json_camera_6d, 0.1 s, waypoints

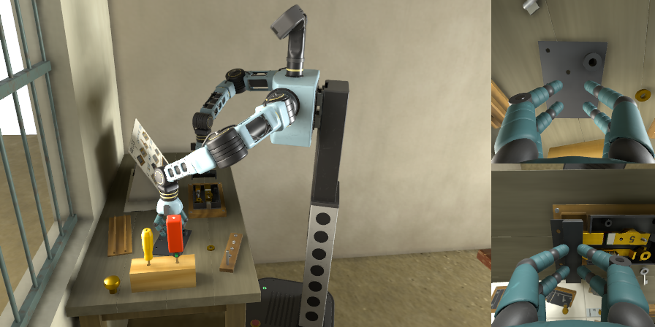R -183 25 1718, -3 91 41, 13 41 -90, 11, tips 19 -13 129, 19 13 129, -19 14 129, -19 -13 130. L -261 238 1390, -2 91 41, 99 6 -9, 30, tips 19 24 131, 19 -23 131, -19 -23 131, -19 23 131. Base. Camera 830, 2 -92 -40
{"right": {"position": [-0.183, 0.025, 1.718], "rotation": [0.991, -0.028, 0.134, 0.134, 0.405, -0.904], "gripper": 0.011, "thumb": [0.019, -0.013, 0.129], "index": [0.019, 0.013, 0.129], "middle": [-0.019, 0.014, 0.129], "ring": [-0.019, -0.013, 0.130]}, "left": {"position": [-0.261, 0.238, 1.390], "rotation": [0.103, -0.403, 0.909, 0.995, 0.058, -0.087], "gripper": 0.030, "thumb": [0.019, 0.024, 0.131], "index": [0.019, -0.023, 0.131], "middle": [-0.019, -0.023, 0.131], "ring": [-0.019, 0.023, 0.131]}, "base": [0.000, 0.000, 0.000]}

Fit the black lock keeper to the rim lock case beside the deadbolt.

{"right": {"position": [-0.174, 0.038, 1.711], "rotation": [0.992, -0.030, 0.126, 0.127, 0.403, -0.906], "gripper": 0.000, "thumb": [0.019, 0.000, 0.123], "index": [0.019, -0.009, 0.118], "middle": [-0.019, -0.009, 0.118], "ring": [-0.019, 0.009, 0.118]}, "left": {"position": [-0.261, 0.238, 1.389], "rotation": [0.098, -0.400, 0.911, 0.995, 0.053, -0.083], "gripper": 0.031, "thumb": [0.019, 0.024, 0.131], "index": [0.019, -0.023, 0.131], "middle": [-0.019, -0.023, 0.131], "ring": [-0.019, 0.023, 0.131]}, "base": [0.000, 0.000, 0.000]}
